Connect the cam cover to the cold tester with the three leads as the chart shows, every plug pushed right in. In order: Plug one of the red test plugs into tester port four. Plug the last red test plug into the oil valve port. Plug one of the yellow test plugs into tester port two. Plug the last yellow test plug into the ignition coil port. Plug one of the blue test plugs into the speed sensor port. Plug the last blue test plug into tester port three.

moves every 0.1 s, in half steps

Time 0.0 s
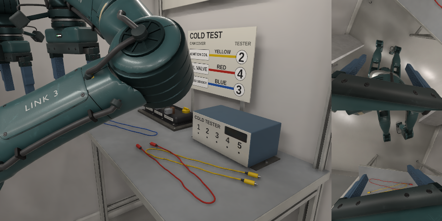C518 R447528365500600499419500559110e490508315 L397533397501600500581499441110e349512444

hold
B503501496
B512503487
B524505474
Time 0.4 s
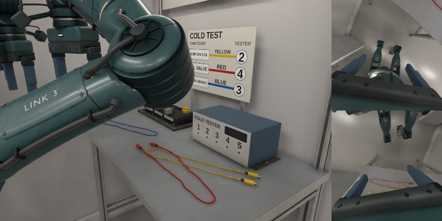C518 R449528366500600500421500561110e490508315 L400533398501600500579499439110e352512446

B536507461
B547508449
B554509441
B560510435
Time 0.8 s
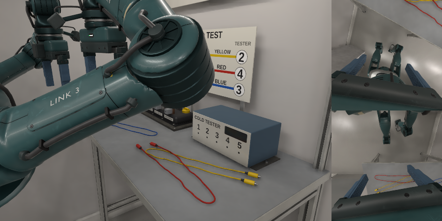C518 R461528370500600500430500571110e496508314 L417533409501600500571499429110e377512464

B563510431
B564510430
B562510432
B558510436
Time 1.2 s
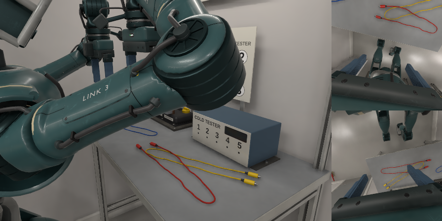C518 R483528374500600500448500585110e503508312 L450533423501600500552499415110e419512483

B551509443
B544507452
B534506463
B522504475
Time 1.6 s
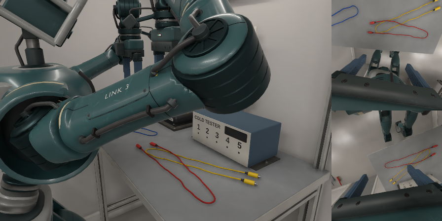C518 R497529374499600500460500592110e508508309 L470533426500600500540500409110e450512491

B509502488
hold
hold
hold
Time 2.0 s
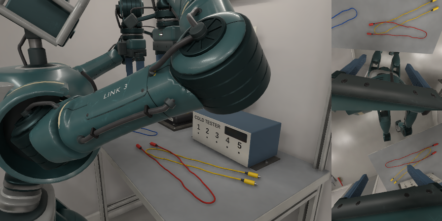C518 R497528373500600500461500592110e508508308 L470533426501600500539499408110e454512491

hold
hold
hold
R500500500500500500460 L497504504500494500460
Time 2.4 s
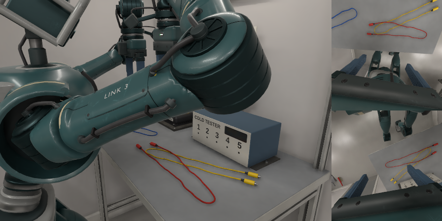C518 R497528373500600500461500592110e508508308 L470533426501600500540499408110e454512492

R500500500500500500460 L496508512500488498460e480490515
R500500500500500500460 L493516519503480496460e464480525
R500500500500500500460 L488522527503472496460e453478530
R500500500500500500460 L488524531503466496460e449478531
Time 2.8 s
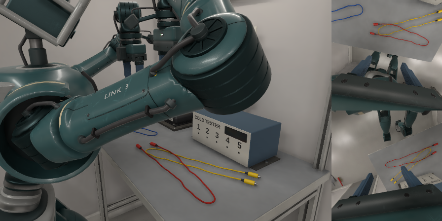C518 R497528373500600500461500592074e508508308 L469537431503600501555499416077e448509496

R500502502500500500460 L487526533503464496460e448478529
R498510512500504502460e497490504 L485526532505464497460e448480525
R496520526498510502468e493482509 L485526534505464497465e456490524
R491534547497518504500e493470521 L487524535505464497500
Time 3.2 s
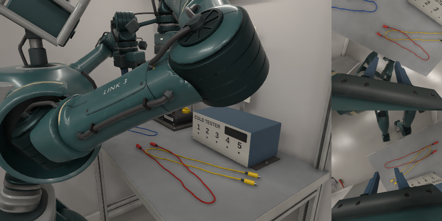C518 R497531377498600499466501594038e508506309 L466543438505600505576500435041e437506502

R489550567499526508500e502476541 L487526535505464497500
R489560577499530510500e514490557 L487526535505464497500
R489564581499532510500e519500565 L487526535505464497500
R487564583501532508500 L485524534506464497500
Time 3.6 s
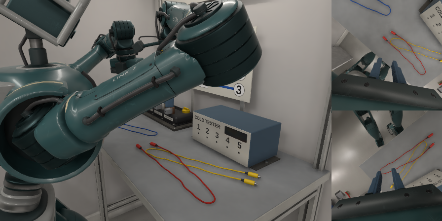C518 R495543392492600498485501599028e510503320 L464548445506599509589499454028e431507507

R486564585501532508500 L485526534506464499500
R488562585501532510500 L485526532506464499500
R488564585503532510500 L485526532506464499500
R486566585503532510500 L485526532506464499500
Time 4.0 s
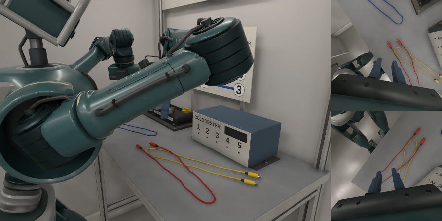C518 R492558412484599501512501599028e514506336 L460554453503599515599500484028e425510510

R486564585503532508500 L485524532504464499500
R486564585503532508500 L485526534504464501500
R488562585505532509500 L483526534506464501500
R488564587505534509500 L483526532506464501500e474508511
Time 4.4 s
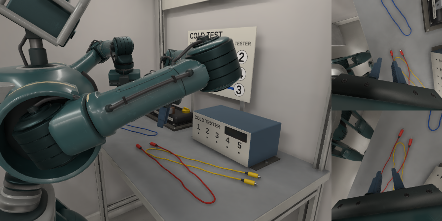C518 R490572430479597507535501594028e515512351 L457560460498598519599500511028e420513514

R488564587507534509500 L483524532506464501500
R488562587507532509500 L483524532506464501500
R488562587507532509500 L483526532506464503500
R488562585507532507500 L485526532506466503500
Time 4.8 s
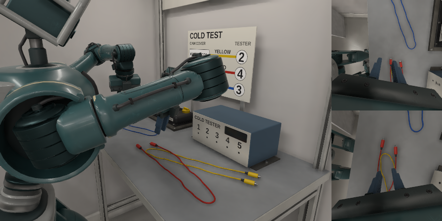C518 R487585449475595516556501583028e514521366 L454566467491597522593500538028e415516516

R491556578507528507500 L486522528506468503500
R492542559505522505500 L489516521504476501500
R495528540504514503500 L494510513502484500500
R497512520504508503500 L495506505
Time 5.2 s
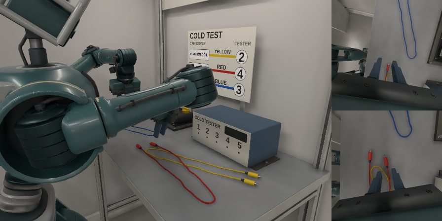C518 R486594460475594522567500574028e511527375 L452569472487597522585500552028e412519518

L500502502
hold
hold
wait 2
R495508503
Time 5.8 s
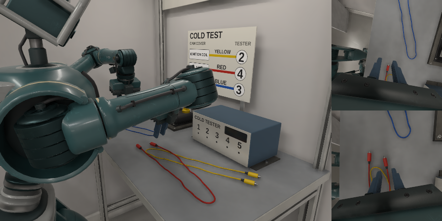C518 R486593460475594523568500573028e511528375 L452569472487597522585500552028e412519518

R489516509
R482528514
R477538517
R477542517e484512528
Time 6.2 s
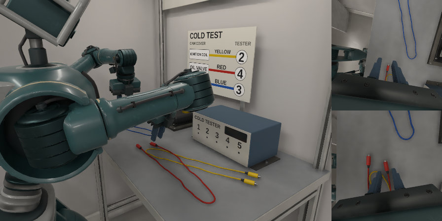C518 R483599463475594523568500573028e510531379 L452569472487597522586500552028e412519518

R482540516500500498500e487516522
R489532509e492514515
R495524503
R502514502
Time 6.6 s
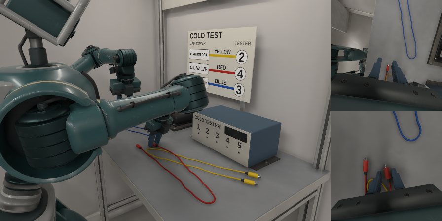C518 R480606465475594523568500573028e508533382 L452569472487597522586500552028e412519518

R500510500
hold
R500508500500500500472
hold
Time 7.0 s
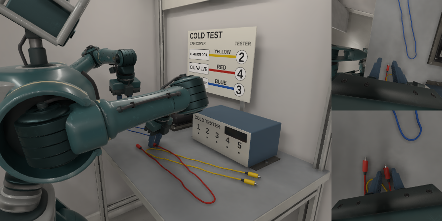C518 R480606465475594523568500574024e508534382 L452569471487597522586500552028e412519518

hold
hold
hold
hold
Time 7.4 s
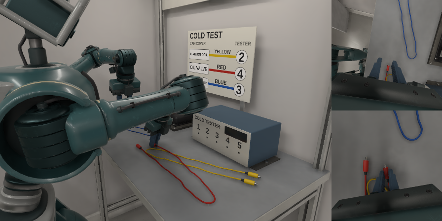C518 R480606465475594523568500573012e508534382 L452569471487597522586500552028e412519518

R507496505 L509514495
R515482506500504500500 L518530486
R535464513500510500500 L532554476e552502489
R558452518500518500500 L543572466
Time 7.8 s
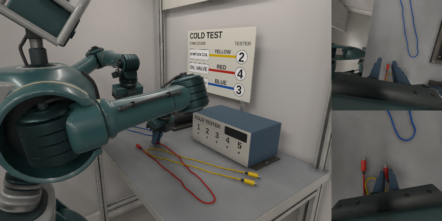C518 R482604466475594523569500572012e508532382 L454573470487597522585500552028e418520517

R579456527500524500500 L550582460
R589470528500526500500 L550580462
R571482524500520500500 L538562471
R548488517500512500500 L523542479
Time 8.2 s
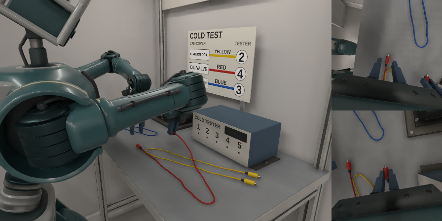C518 R501596472480594527581500558012e507532383 L465591461486596523585500552028e434525512

R521494509500506498500 L512520489
hold
hold
hold
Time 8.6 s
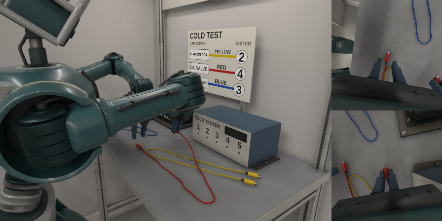C518 R503595473481594528583500556012e506532384 L467594460487597522585500552028e436526511

L500510502
L499524506500498500500
L501540508
L501550508
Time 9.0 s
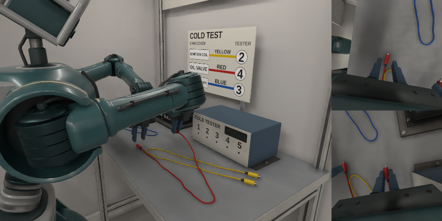C518 R503595473481594528583500556012e506532384 L467597461486597522585500553028e436529511

L501546504e504518503
L500534500e506510499
L500520500
L500512500
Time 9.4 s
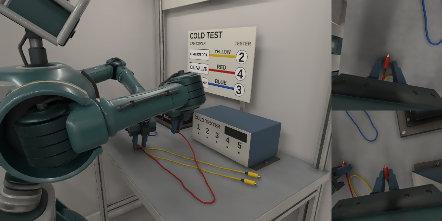C518 R503595473481594528583500556012e506532384 L467607462486597522585500553028e438532511

L500506500
hold
R502502500 L500506500498498500472
hold
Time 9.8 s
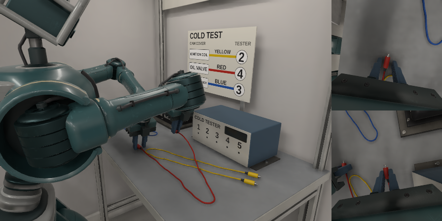C518 R503595473481594528583500556012e506532384 L467607462487597522585499553027e437532511

hold
L498506500500500502500
hold
hold
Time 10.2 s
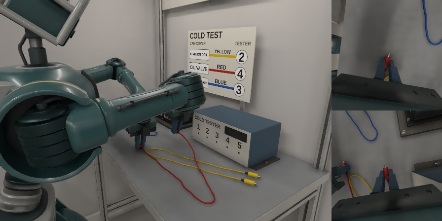C518 R504595473481594528583500556012e506532384 L467607462487597522585499553012e438532511

hold
hold
R501494496500504500500 L498498502
R502488488500508500500 L497490504500502502500
R503480478500514500500 L498474512500508500500
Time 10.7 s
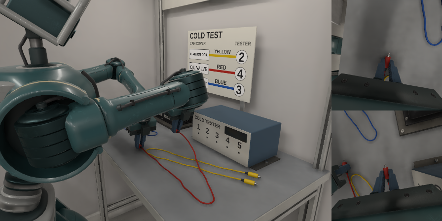C518 R504593471483594529585500552012e507530382 L467605462486597522585500552012e437532511

R502474470502520502500 L499462522500514500500
R506464458502528502500 L499452538500520500500
R507456450500532500500 L499448550500526500500
R505452446500534500500 L500446561500532500500
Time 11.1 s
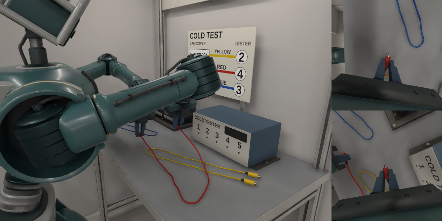C518 R505585462489594533594499533012e512521372 L467595471491597524593500537012e428528515

R506452442500538500500 L499446568500538500500
R508450443500538502500e498434443 L498446570502540500500
R506450442498538502500e492436444 L500448571502540500500
R506450440498538500500 L500446571502538500500
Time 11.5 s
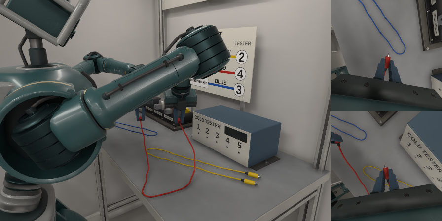C518 R506574449499594534600500505012e512508359 L467583486498597525600500508012e411526519

R508452443500538500500 L498448570500538500500
R510454443500538500500 L498448570500540502500
R510458445500538502500 L500446571500540502500
R513472449500538502500 L501446569502538500500
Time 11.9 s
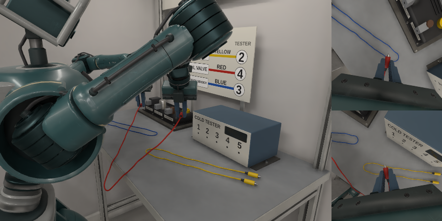C518 R508565437508594534597500476012e508497347 L467571502505597524598500479012e398527520

R518490454498536500500 L499450568502538500500
R525512463498536500500 L497464568500540500500
R530532472500538500500e489486494 L497480566500540500500
R535548479500538500500e493492507 L497502562500538500500
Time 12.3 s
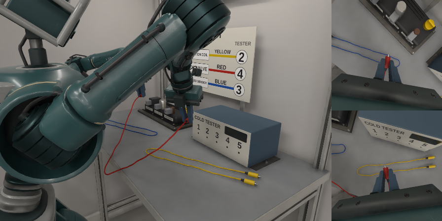C518 R513569429517594530586500450012e506493342 L466565516513597522588500452012e389530520

R539560481500538500500 L494522560500538500500
R538566485500538500500 L492544555500540500500
R538566485500536500500 L491558553500540500500
R540562487500534500500 L493564553502538500500
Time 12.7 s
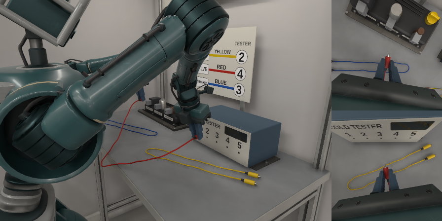C518 R520581426524594525572500430012e506494346 L465573527517597518573500431012e382535519

R542558490500532500500e522536519 L495562550502534500500
R541552496500528498500e533554511 L506556547500530500500
R542546504500522498500e531554510 L514550542500524498500
R537534509500512500500e518538517 L522536533500514498500
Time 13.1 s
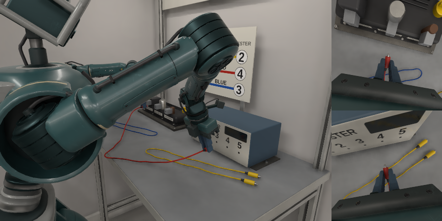C518 R531594425529594519555500416012e512504350 L466586538522597514555500416012e380538519

R531524512500506500500 L522524527500508500500
R521514511 L520514517
R515506508 L515508510
R507502505
